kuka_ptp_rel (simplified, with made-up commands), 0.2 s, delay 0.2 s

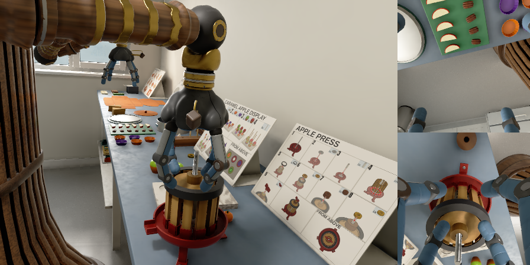R joints 84 84 -92 123 84 -92 -88, 513 -452 234, 0 1 -100, -60 80 1, 72, tips 0 -46 179, 46 0 179, 1 46 179, -45 0 179. L joints -49 -67 103 138 84 -116 138, 216 600 287, 0 0 -100, 71 -71 0, 195, tips 0 110 179, 110 0 179, 0 -110 179, -110 0 179. Torso joints 444. Base. Camera 451 -978 479, 13 95 -28, 99 -11 9

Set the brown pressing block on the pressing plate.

R: PTP_REL {A1 2.72, A2 -1.96, A3 -2.91, A4 -2.41, A5 -3.00, A6 2.18, A7 -3.02}
R: GRIP(72.0)
L: PTP_REL {A1 -0.04, A2 -0.03, A3 0.04, A4 -0.01, A5 0.05, A6 -0.01, A7 0.04}
